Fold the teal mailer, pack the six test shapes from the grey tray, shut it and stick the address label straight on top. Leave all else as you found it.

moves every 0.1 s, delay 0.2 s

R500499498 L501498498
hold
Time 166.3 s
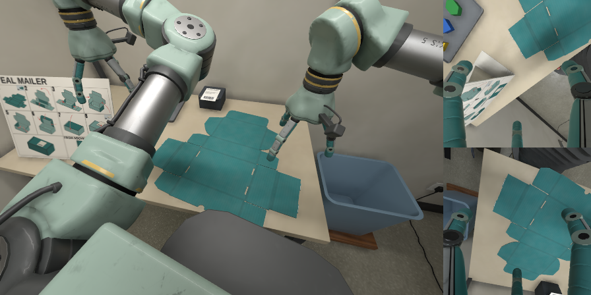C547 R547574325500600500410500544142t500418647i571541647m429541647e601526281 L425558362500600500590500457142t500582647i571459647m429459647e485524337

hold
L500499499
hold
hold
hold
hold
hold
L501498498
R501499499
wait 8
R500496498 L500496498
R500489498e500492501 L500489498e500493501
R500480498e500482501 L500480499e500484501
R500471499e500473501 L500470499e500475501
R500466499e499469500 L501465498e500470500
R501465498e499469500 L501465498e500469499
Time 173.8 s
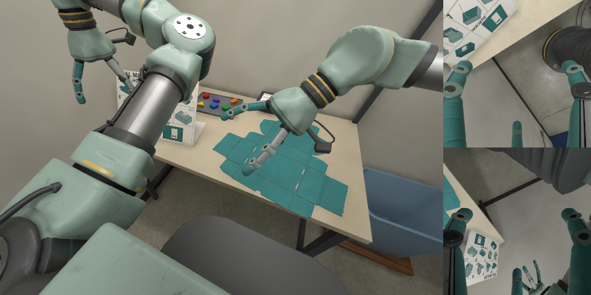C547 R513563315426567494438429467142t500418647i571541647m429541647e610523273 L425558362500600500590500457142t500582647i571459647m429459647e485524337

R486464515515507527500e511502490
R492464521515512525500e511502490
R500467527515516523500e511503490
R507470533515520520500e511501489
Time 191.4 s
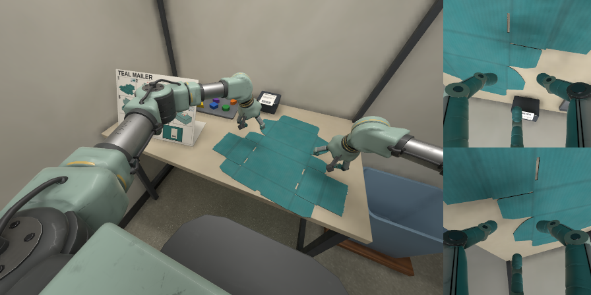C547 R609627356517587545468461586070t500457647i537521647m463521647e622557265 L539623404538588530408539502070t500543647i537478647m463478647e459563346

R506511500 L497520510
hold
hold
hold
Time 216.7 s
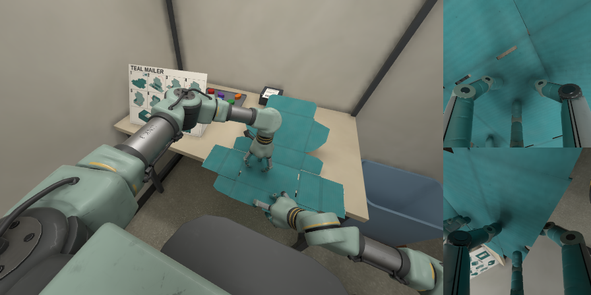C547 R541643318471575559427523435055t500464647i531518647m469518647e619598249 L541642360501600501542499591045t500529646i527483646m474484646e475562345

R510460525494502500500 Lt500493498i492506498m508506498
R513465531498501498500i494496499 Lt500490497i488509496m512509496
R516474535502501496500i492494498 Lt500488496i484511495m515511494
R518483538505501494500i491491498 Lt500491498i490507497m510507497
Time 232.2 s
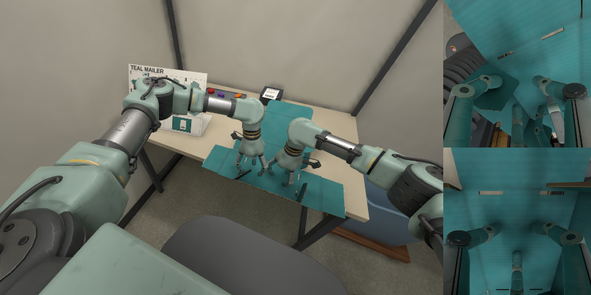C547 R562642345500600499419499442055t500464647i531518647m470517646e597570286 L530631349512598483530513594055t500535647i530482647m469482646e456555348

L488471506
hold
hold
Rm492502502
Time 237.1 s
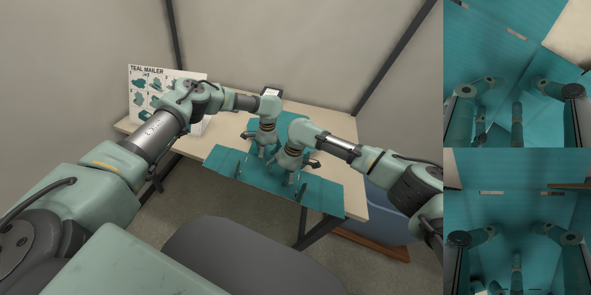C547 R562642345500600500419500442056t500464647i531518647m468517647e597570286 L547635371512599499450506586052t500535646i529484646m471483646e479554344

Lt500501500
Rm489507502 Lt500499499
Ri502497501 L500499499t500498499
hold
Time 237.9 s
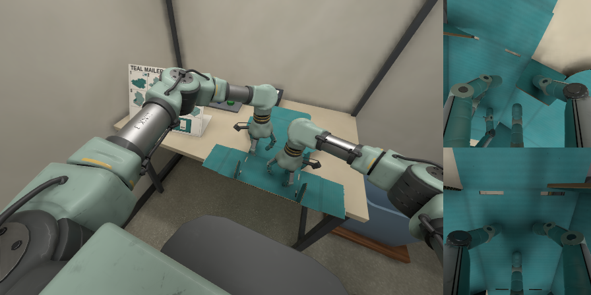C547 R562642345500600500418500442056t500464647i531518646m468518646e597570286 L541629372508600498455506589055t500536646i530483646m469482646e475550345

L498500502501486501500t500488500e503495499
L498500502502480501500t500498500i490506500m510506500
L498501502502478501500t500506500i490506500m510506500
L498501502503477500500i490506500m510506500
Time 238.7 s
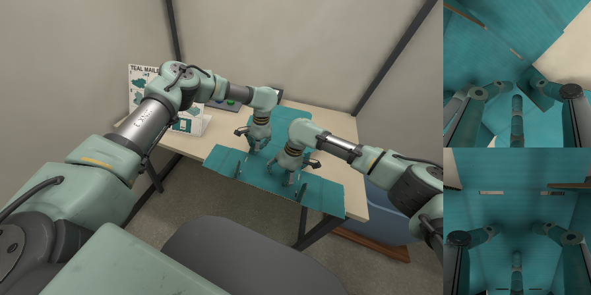C547 R562642345500600500418500442056t500464647i531518647m468518647e597570286 L540630373508600505425503566023t500527646i513492646m487493646e474546345

L498501503502478499500i481511486m519511486
Rm490508502 L498501502503478498500t500485493i483510488m516508490
L498501502503478498500
Rt500500499i502496501 L497501502503477498500
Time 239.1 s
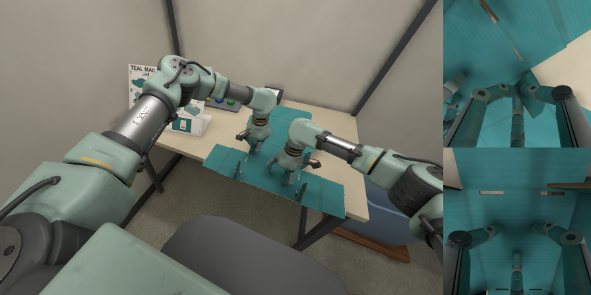C547 R562642345500600500418500442056t500464647i531518647m468518647e598570286 L539630374507599509411502545001t500514642i506497640m495499640e475543345

L497502502502479498500t500486493i482510487m516509488e498501500
Rm491507502 L498502502501485498500i481510487m516509488
Lt500486492
L498502501500497500500m516510488
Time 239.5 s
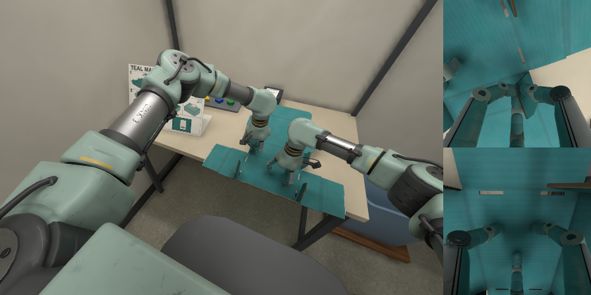C547 R562642345499600500418499442056t500464646i531518646m468518646e597570286 L538630375507599514403504523000t500513642i506498642m496497640e474541345

Rt500500501m492508503 L499502500500499500500i480510486
hold
L499503499t500486493
L496504493i480509485
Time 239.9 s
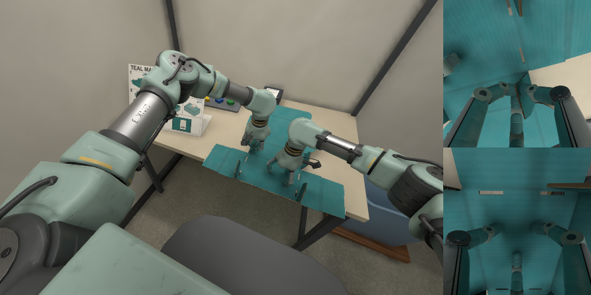C547 R562642345499600500418499442056t500464647i531518646m468518647e597570286 L538630375507599515402504520000t500512642i507499642m497497640e474541345

L492506486m516511488
L490510481t500485492
Rm492508502 L489513480i479510485
Ri502496502 L490517480m517511487
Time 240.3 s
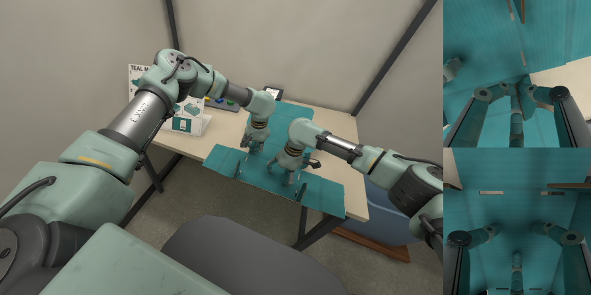C547 R562642345499600500418500442056t500464647i531518646m468518647e598570286 L537630372507599515402504520000t500512643i507498642m497497641e472540345

Rt500499500 L491519482e493513503
L492522484i479511484e491519503
L494523488t500487493e492523503
L496522492
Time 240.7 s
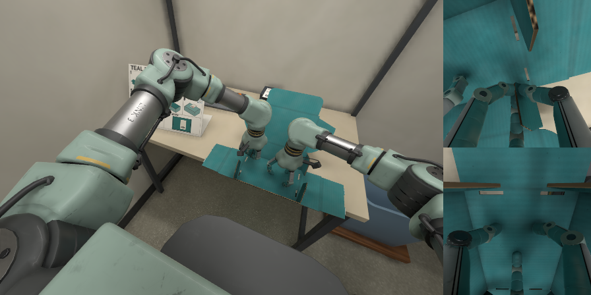C547 R562642345499600500418500442056t500464647i531518647m468518647e597570286 L534636366507599515402504520000t500511642i507497643m497497641e470542346

L497519496
Rm493508502 L499517499
L499516500
L500512502
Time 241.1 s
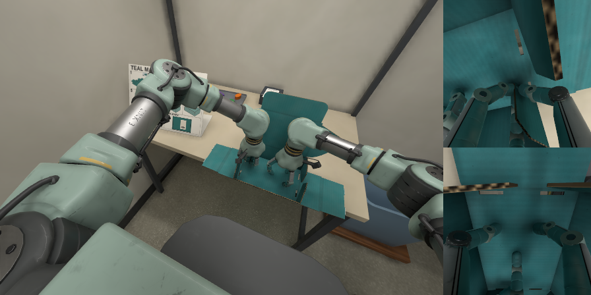C547 R562642345499600500418499442056t500464647i531518647m468518647e597570286 L533641364507599515402504520000t500511642i506497643m497497641e469547347

hold
Rm493509502 L499507502
hold
Rm494509502
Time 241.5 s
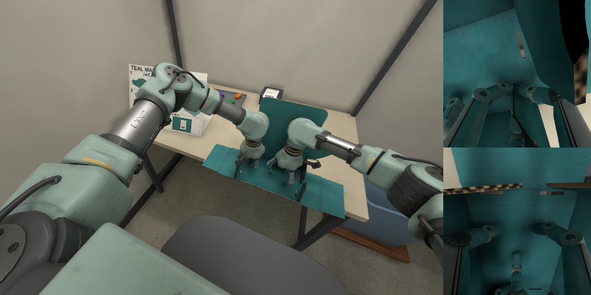C547 R562642346499600500418499442056t500464647i531518647m468517647e597570287 L533643364507599515402504520000t500510642i506497643m496497641e469548347

hold
R500506497t500502500i497497500m502501500
R500493497t500506498i492495498m508497498
R500475496t500511497i487493496m514493496
R499454496t500510497i487493496m514493496
R498437494502501499500t500496502i505504502m496502502e512455500
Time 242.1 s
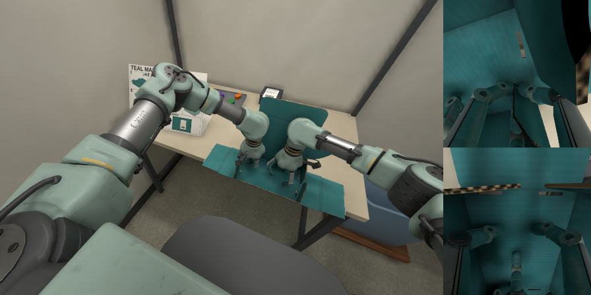C547 R562641344500600499419499442042t500470645i524513645m475515645e598569285 L533642364507599515402504520000t500510642i506497643m496497641e469548346

R497434492502504499500e510451500
R499451493502505499500
hold
R500491498
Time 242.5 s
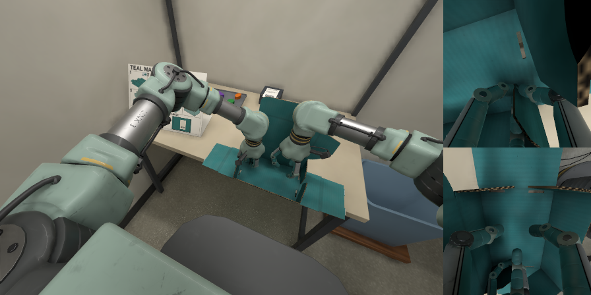C547 R561621342501600502417502444049t500466647i528516647m472516647e602554285 L533642364507599515402504520000t500510642i506497643m496497641e469548346

hold
hold
L500499500500500500500
hold
hold
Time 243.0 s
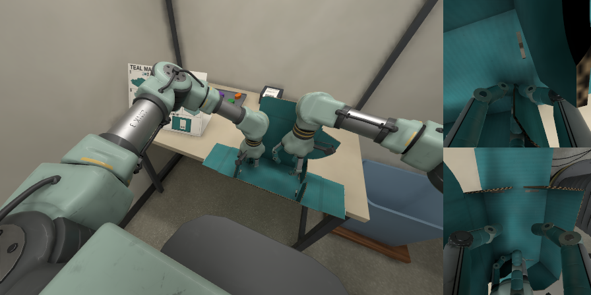C547 R561619342501600502416502446051t500466647i529517647m471517647e602552285 L533642363507599515402504520000t500510642i506497643m496497641e469548346

L500500499
Lt500486493i479512484m518511486
R500504498 L499501498
R501521500500499500500 L497505498500501501500t500486492i479512483
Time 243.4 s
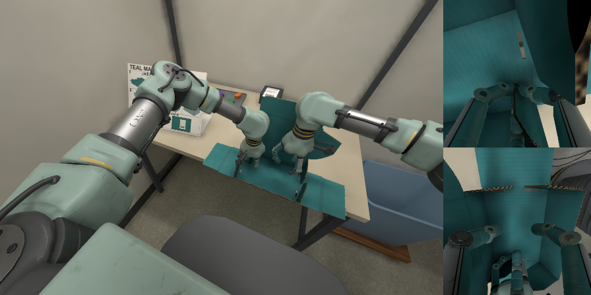C547 R561619341501600502416502446051t500466647i529517647m471517647e602552284 L533642363507599515402504519000t500511642i506497643m496497642e468547346

R502539502499497500500 L496507498500502501500
R502552504498496501500
R502545503499496501500 L497507498
R499511500
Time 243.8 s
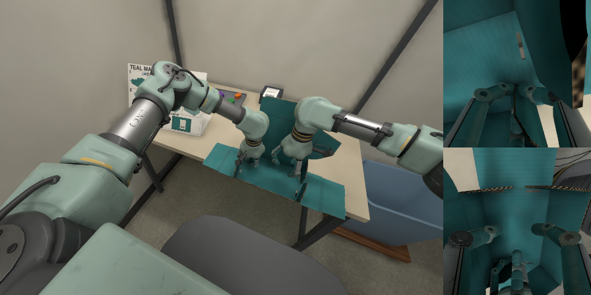C547 R561626342501600501417502444051t500466647i529517647m471517647e601559285 L532642363507599515402504520000t500510642i506497643m496497642e468547346

R498472496501500500500
R498444493502503499500
R500434491503507498500
R503433491504511498500
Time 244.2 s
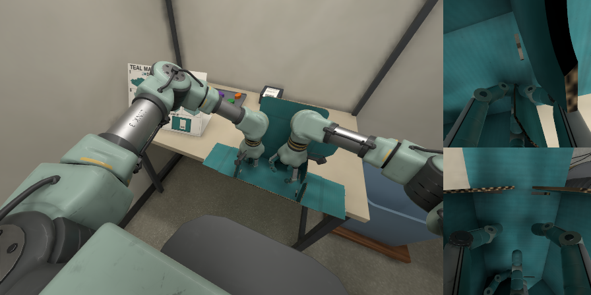C547 R561629342500600501418501442051t500466647i529517647m471517647e601558284 L532642363507599515402504520000t500510642i506497643m496497642e468547346

R506433491505514498500
R507433491506515498500
R509433491506515498500
R509433492507515499500
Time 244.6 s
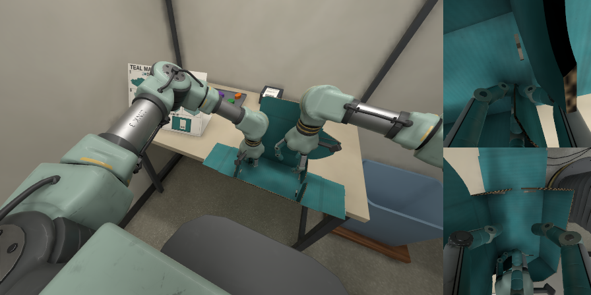C547 R562607340503600506412505453051t500466647i529517647m471517647e605542281 L532642364507599515402504520000t500510642i506497643m496497642e468547346

R509434494507515499500
R507434498507516499500
R506434503507516499500
R506434509507516500500
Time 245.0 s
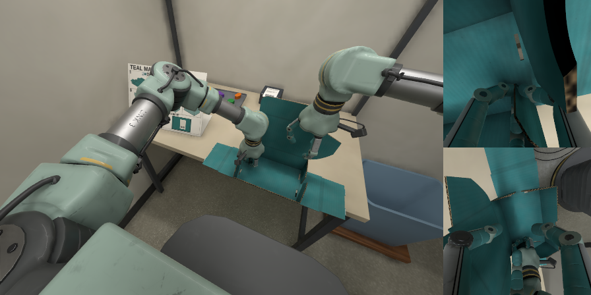C547 R565586338506599513405510469051t500466647i529517647m471517647e607525276 L532642364507599515402504520000t500510642i506497643m496497642e468548346

R508441518507514500500
R513458533506512500500
R517481544504509500500
R517506544503505500500
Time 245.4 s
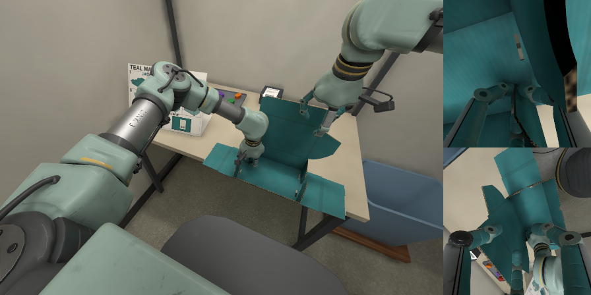C547 R568565342509598520402512487051t500466647i529517647m471517647e603513274 L532642364507599515402504520000t500510642i506497643m496497642e468548346

R514524535
R508531521
R506530512503500499500t500502499i498499499m502499499
R506524512508500496500t500506498i494496498m507496498
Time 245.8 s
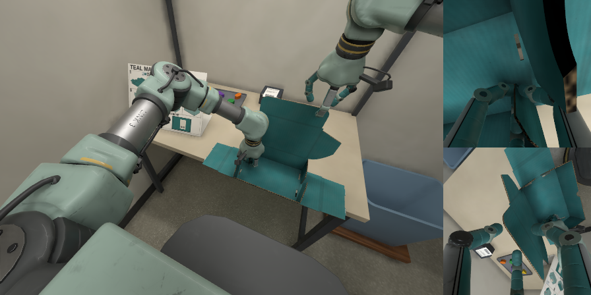C547 R573567355510597522401512493051t500466647i529517647m471517647e599519280 L532642363507599515402504520000t500510642i506497643m496497642e468547346

R508519515514500493500t500505500i496497500m505497500
R508518517519500491500i497498501
R508519517520500491500t500503501i497498501m503499501
R508519517521500491500t500502500i499499500m501500500
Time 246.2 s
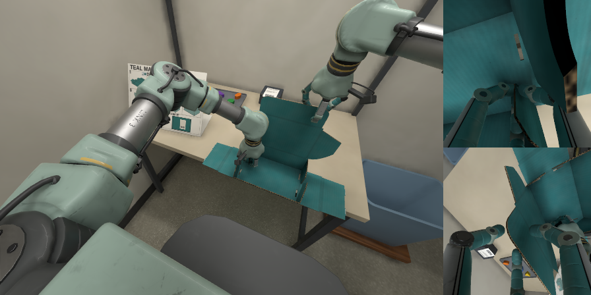C547 R575575360515594530402517495041t500471646i525514646m476514646e602525280 L532642364507599515402504520000t500510642i506497643m496497642e468547346

R508518516521500491500t500505498i493496497m507496497
R507515514521500491500
R505514512521499490500t500505499i493496498m507496498
R505515511521499490500
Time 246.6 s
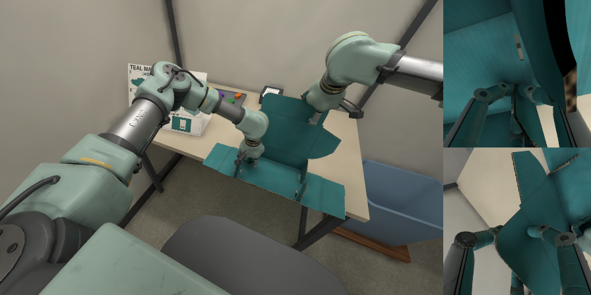C547 R579581366525583551404528500034t500475646i522512645m479511645e606531279 L532642364507599515402504520000t500510642i506497643m496497642e468548346

R505518511521499490500e507526500
R505521511521500490500m506501499e505528501
R506524511520500490500t500502500i495499500m508501499
R506525511520500489500t500503499i496499499m509500498
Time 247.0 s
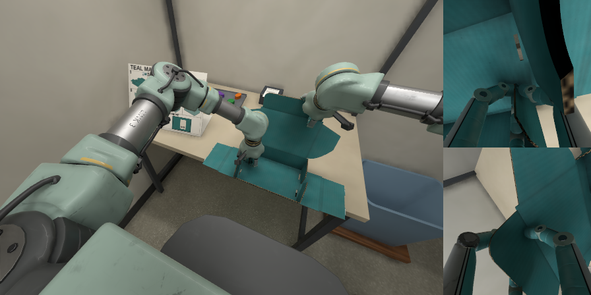C547 R581583371532565568407537508028t500478645i519509645m478507645e609538279 L532642364507599515402504520000t500510642i506497643m496497642e468548347

R506524511520500489500t500504499i495498499m510499498
R506523512521500489500t500505499i495497498m510498498
R506521510521500489500t500505499i494497498m510498498
R505518507521500489500t500505498i494497497m509497497
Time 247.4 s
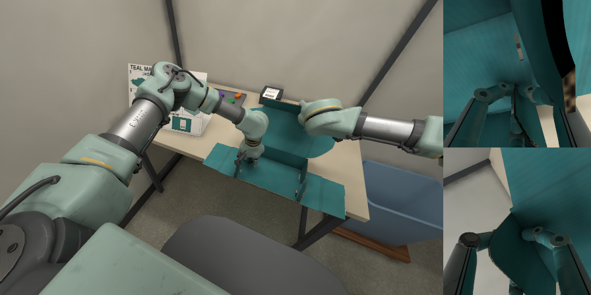C547 R582589375538545581412544517019t500481645i514508644m483507644e609549280 L532642364507599515402504520000t500510642i506497643m496497642e468548346

R503514503519500490500t500506498i494497498m509497497
R501508500513500493500t500506498i494496497m509497496
R500503498505500497500t500504499i495497498m507498498
R498496493496501501500t500495501i503501501m498503501
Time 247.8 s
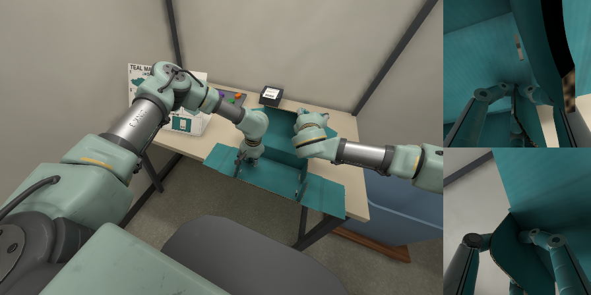C547 R584594377541521588417548527007t500487643i509506642m490504642e608560280 L532642364507599515402504520000t500510642i506497643m496497642e468548346

R496491488488501505500t500484503i514508503m486510504e504479499
R495487484483501507500t500480503i520512504m480513504e506469498
R493485483481500508500t500484502m482513503
R493485483480500508500t500492501i510506502m487510502
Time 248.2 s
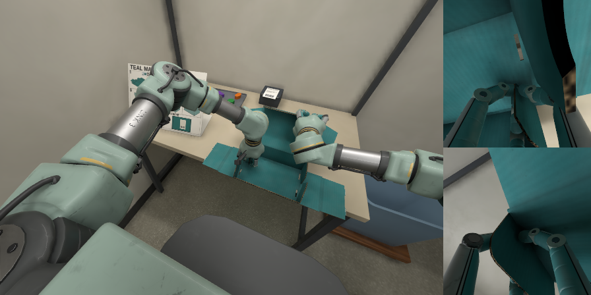C547 R582593375541526587416548525024t500478645i516509644m483508644e609556279 L532642364507599515402504520000t500510642i506497643m496497642e468548346

R492484484480500508500i507504502m492508501
R492484484480500508500
R492484483480500509500i501500500
R492484483481500509500m500501500
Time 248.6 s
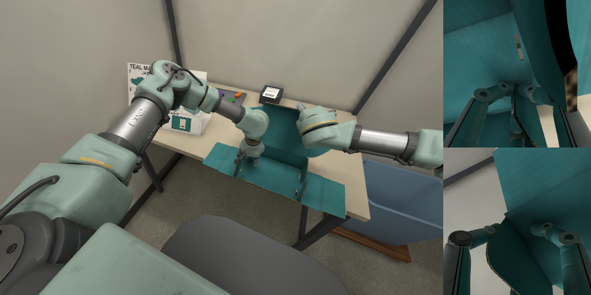C547 R580587370538548579412544515055t500466647i530517647m466520647e610544278 L532641364507599515402504520000t500510642i506497643m496497642e468547346

R491481482481500509500m502499500
R489473478483500508500i499500500m504497500
R487465474484500507500m504496500
R486459470485500506500
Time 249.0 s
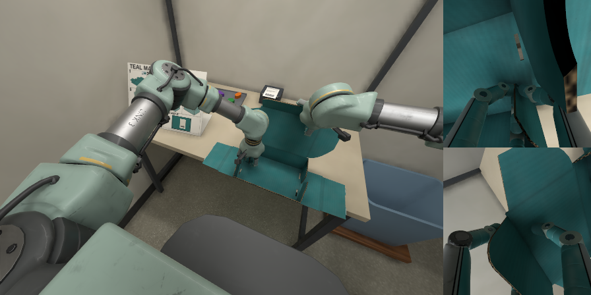C547 R577583364532567567407537507056t500466647i530517647m466521647e610534277 L532641364507599515402504520000t500510642i506497643m496497642e468547346

R487461472487500506500m502498500
R491473480491500504500
hold
hold
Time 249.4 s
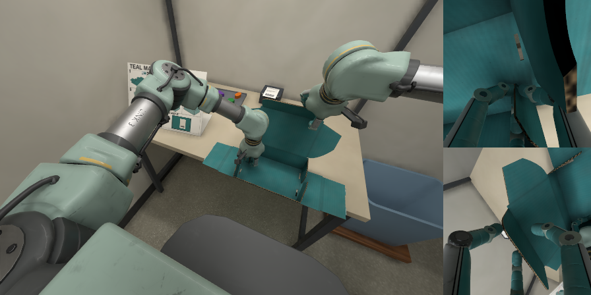C547 R573571355526579556405531501052t500466647i529517647m470517647e609521273 L532641364507599515402504520000t500510642i506497643m496497642e468547346

hold
hold
hold
hold
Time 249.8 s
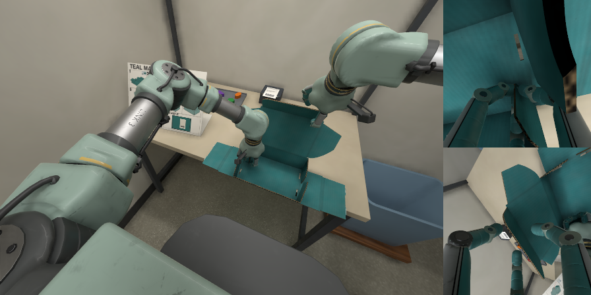C547 R572569353525581554405530500052t500466647i529517647m470517647e608520273 L532641364507599515402504520000t500510642i506497643m496497642e468547346

R500498499
hold
hold
R500499499
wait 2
R505508483499494497500
R510516466498488494500
R514523452497483492500
